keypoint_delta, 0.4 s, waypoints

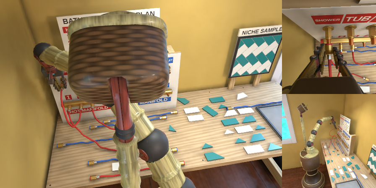R -447 714 980, -6 92 38, 99 0 17, 22. Base. Camera 1057, -2 62 78, 100 3 0

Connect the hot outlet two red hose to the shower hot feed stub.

R498500512521499504478499497
